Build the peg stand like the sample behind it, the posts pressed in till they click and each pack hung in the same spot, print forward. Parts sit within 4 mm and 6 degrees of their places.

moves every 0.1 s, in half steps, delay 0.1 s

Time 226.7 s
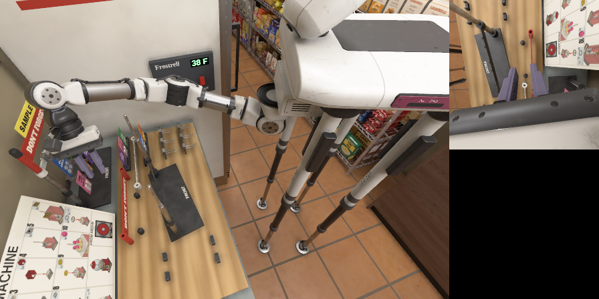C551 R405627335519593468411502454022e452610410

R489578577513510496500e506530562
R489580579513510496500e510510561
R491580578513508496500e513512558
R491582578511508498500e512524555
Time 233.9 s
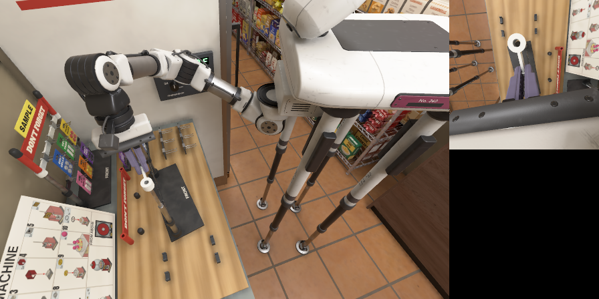C551 R447606323511597478412499452004e461589414

hold
hold
hold
R500518500
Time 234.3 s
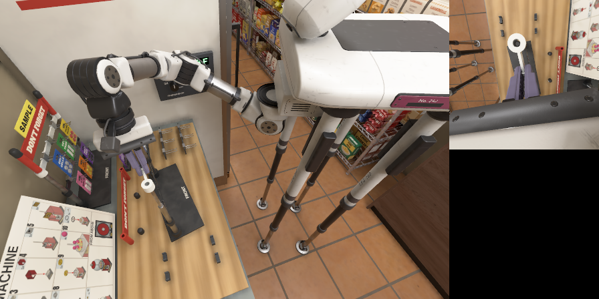C551 R447607323511597478412499452004e461590414

R500540500e495514513
R498558500e492522519
R498566500e490530518
R500570500e488534518
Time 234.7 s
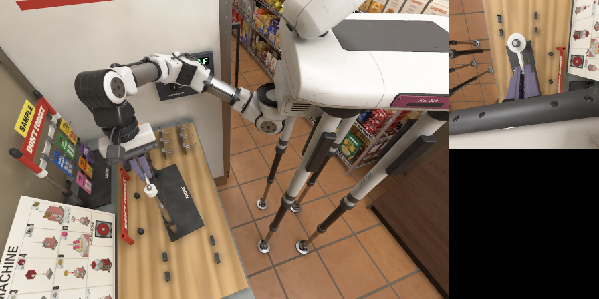C551 R447614323511597478412499452004e460593416

R500566500e491532517
R498554500e493524513
R498540500e495518507
R500528500500500500500e497512507
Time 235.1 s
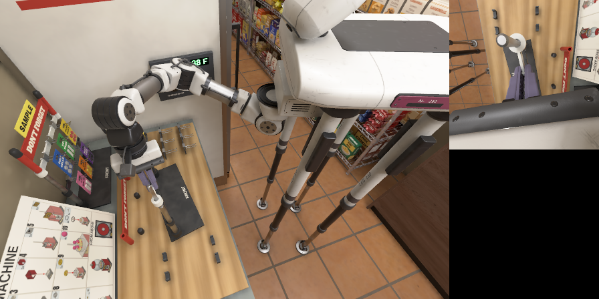C551 R447629323511597478412499452004e457600420

R500518500e497508504
R500508500e500504502
hold
hold
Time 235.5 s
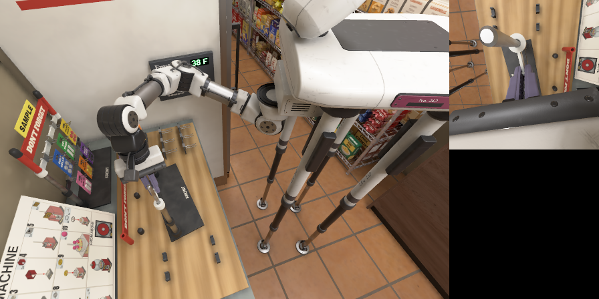C551 R447632323511597478412499452004e457602421

hold
R498500500500500500518
hold
hold
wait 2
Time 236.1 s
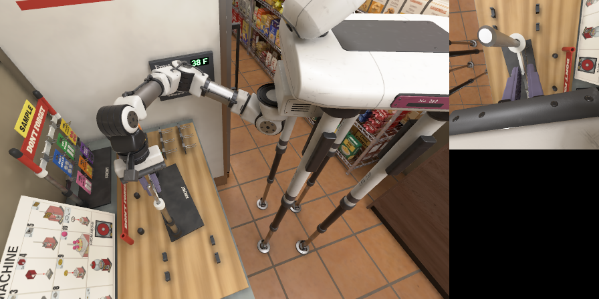C551 R447632323512597478412499452019e457602421

R502500500
hold
hold
hold
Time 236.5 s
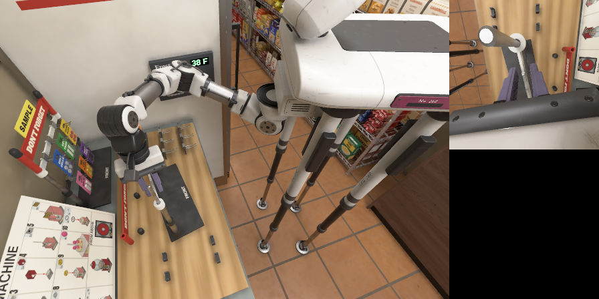C551 R447632323511597478412499452022e457602421

R500478500
R498458502500502500524
R486456508502506500500e509472496
R472468517504512501500
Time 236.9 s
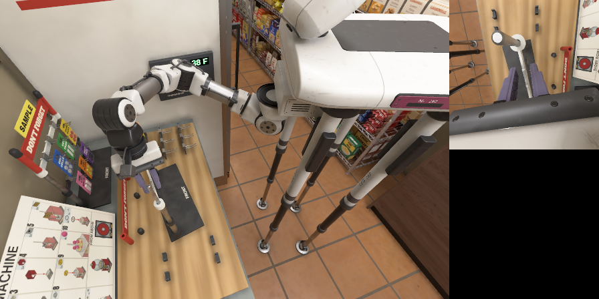C551 R446627323511597478412499453022e457600420

R449486531506520501500
R428498543506526501500
R413506548502524498500e504504519
R407510549499518494500e499512514
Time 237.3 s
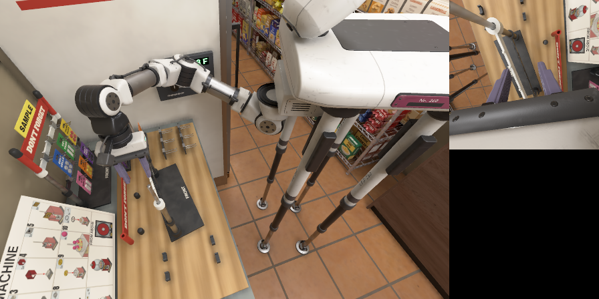C551 R432624332508598480405501469046e459597422

R406514545494510491500e491524504
R409522539490504488500e486534497
R419544539490498490500
R430564537491496494500
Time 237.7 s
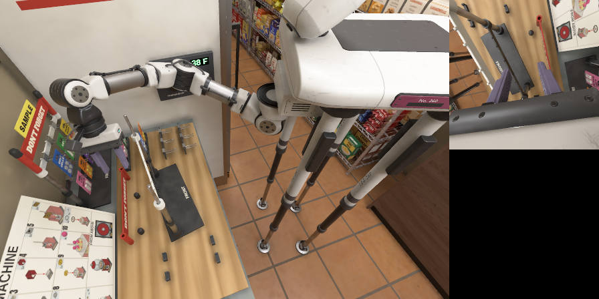C551 R414628339514596474404507473046e457602423

R440578535490496498500
R450586535489498502500e493554527
R459592535491498504500e498552532
R465596532493498505500e500554531
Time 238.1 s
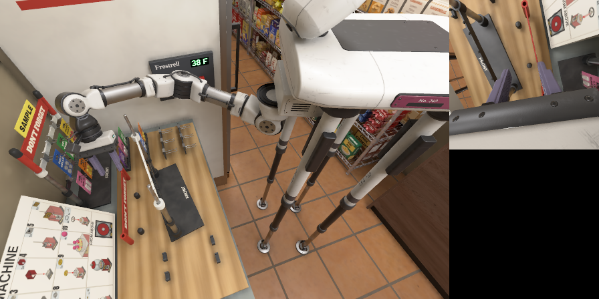C551 R401648348516593467405505469046e455617428

R470594529493498505500e502554529
R472588527493498505500
R479570522495498505500
R485550515497498504500
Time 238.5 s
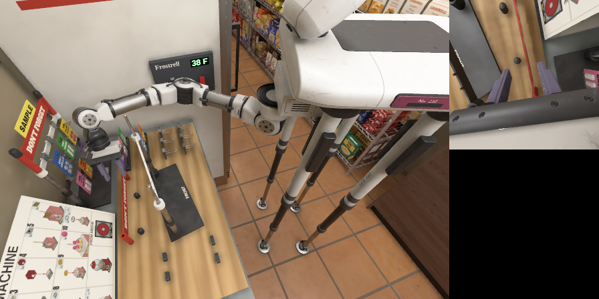C551 R396664353514592463405502468046e455626432

R493526507
hold
hold
hold
R500500500
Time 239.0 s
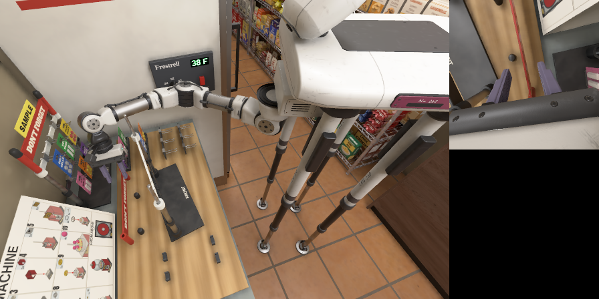C551 R395669355513592462406500467046e456630433

R500502498500500500478
R503516493
R505530487
R505542483e500514500
R506546481
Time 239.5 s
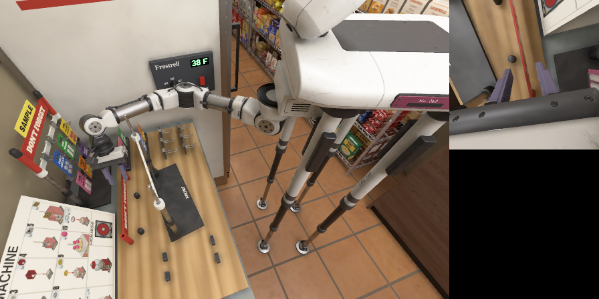C551 R395672353513592462406500467034e455632433

R505540483
R505532485
R504526489
R504522491
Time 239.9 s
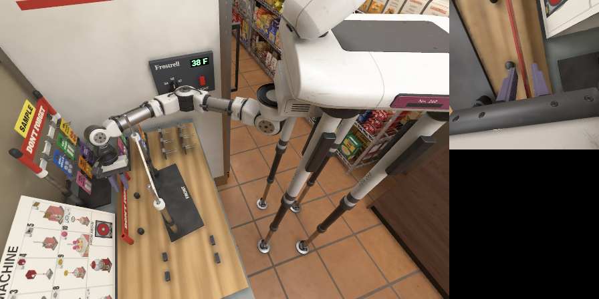C551 R396681349513592462406500467024e455636432

R503512494
hold
R500500502
R500500502500500500476
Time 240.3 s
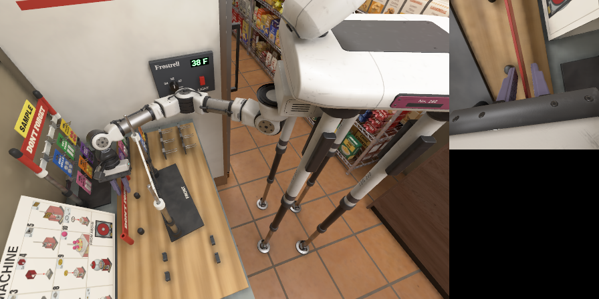C551 R397684348513592462406500467024e455637432

hold
hold
hold
hold
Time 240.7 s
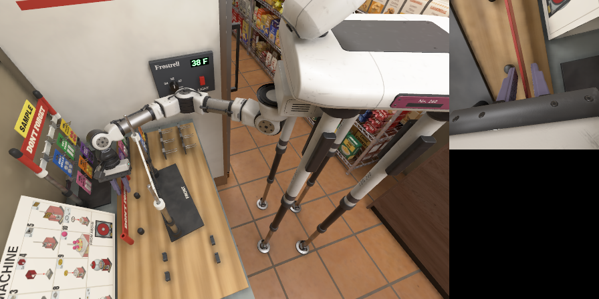C551 R397684348513592462406500467017e455637432

hold
hold
hold
R500476500
R500450500498500500500
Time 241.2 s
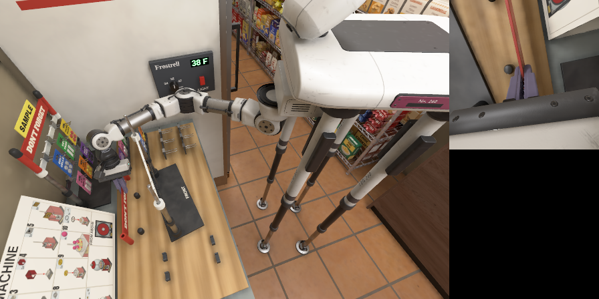C551 R397684348513592462406500467003e455637432

R502428502497498495500e497464495
R505416507494494489500
R509406514492488480500
R513402519489484475500e490466469
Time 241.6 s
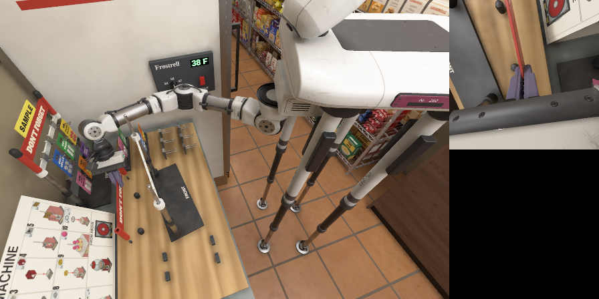C551 R397670349517590461406503465003e454631430

R516396522488482479500e493458474
R518392522489482486500e500456482
R522392523491482496500e505456495
R524396525491482504500e509456506
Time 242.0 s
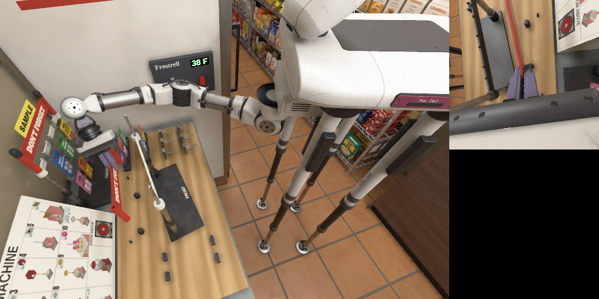C551 R400648354536583457413513453003e453623426

R528398526491482515500e514454521
R530398524493486523500e520452532
R535400517495490526500e525450538
R540402512497492526500e528450534
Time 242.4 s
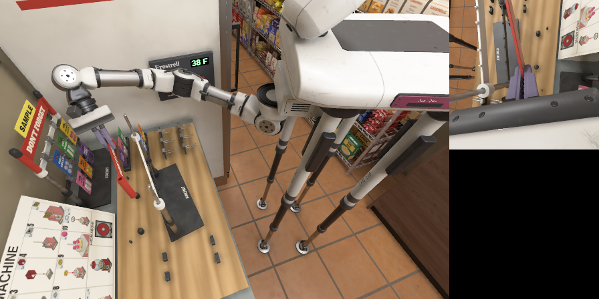C551 R407623360531585457419499441003e458610432

R548406503502498521500e526446523
R554410494506504513500e526444513
R558412483509510504500e523440496
R562420475513516496500e522438484
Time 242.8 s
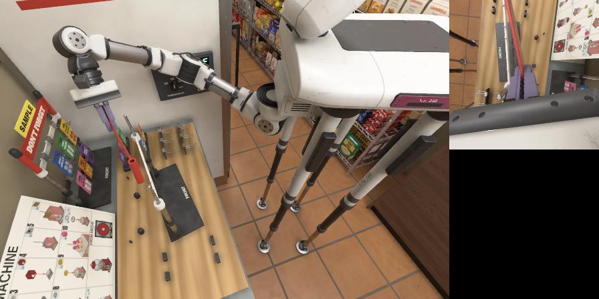C551 R416606360519589458420489440003e462601435

R556434472512516492500e520444480
R548452475510516492500e514458480
R532480484507512493500e508480489
R518504489505506495500e502496498
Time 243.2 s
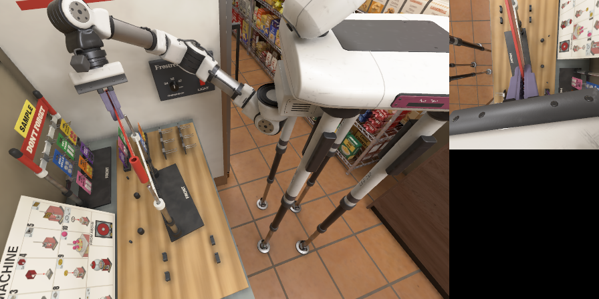C551 R429591354518592465413498451003e467589431

R507510495
hold
hold
hold
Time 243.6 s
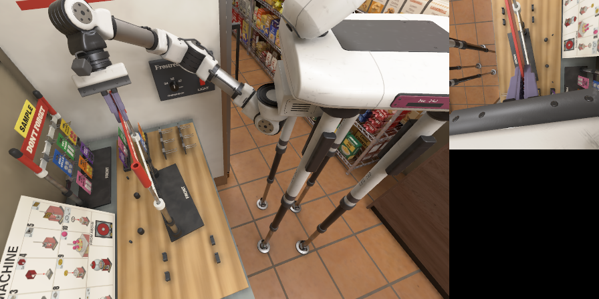C551 R431592353519592466412500452003e467589431

R500502500
R500506500
R498508502498500502500
R498510502
R500510500
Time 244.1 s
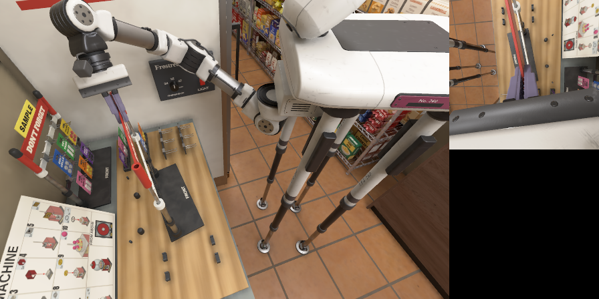C551 R431593353519592465412500452003e467590432

R500510500
R500508500
R500510500
R500508500
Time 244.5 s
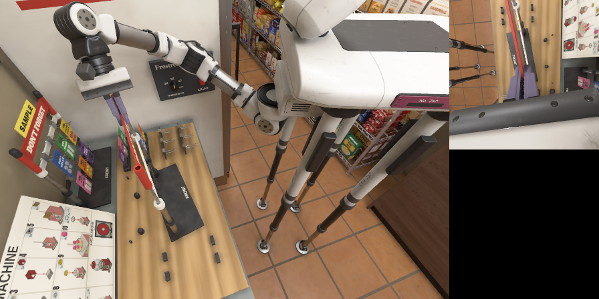C551 R431595353519592465412499452003e466591433

hold
hold
hold
R500520500
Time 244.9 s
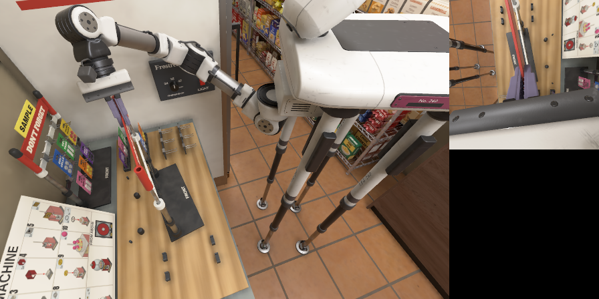C551 R431596353518592465412499452003e466592434

R500544500e497520518
R498564500e497530526
R498570500e497534526
R498564500
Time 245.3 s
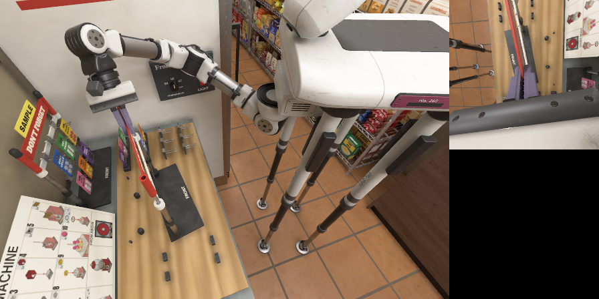C551 R431607353518592465412499452003e466596437

R498550500
R500534500
R500520500
R498508500
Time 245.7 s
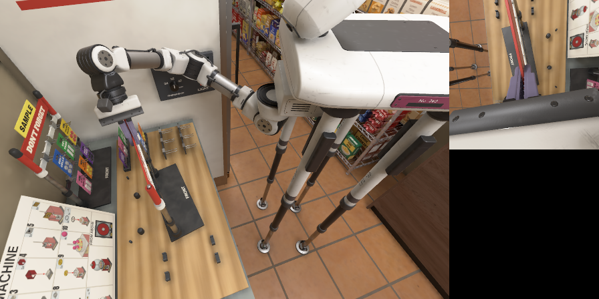C551 R431616353518592465412499452003e465602441

hold
R500502500
hold
hold
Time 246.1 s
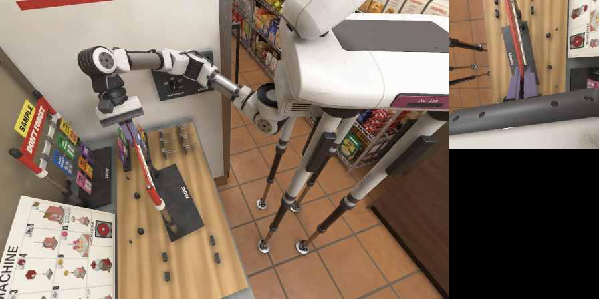C551 R431617353518592465412499452003e465603441

R498502500500500500519
hold
hold
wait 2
R502498500
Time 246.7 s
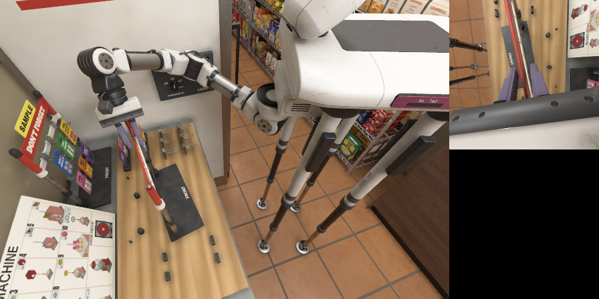C551 R430617353518592465412499452022e465603441

hold
hold
hold
R500478500
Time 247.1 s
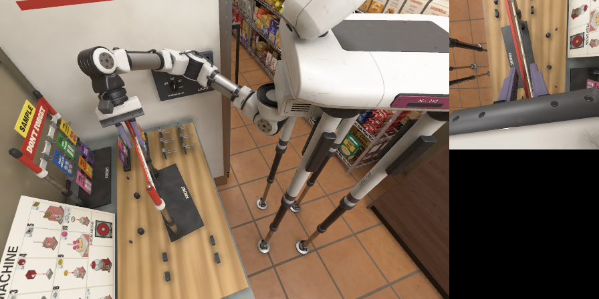C551 R431617353518592465412499452022e465603441

R498458500500502500522e505470487
R494448497500502498500
R489454496498502498500
R469476490495508493500
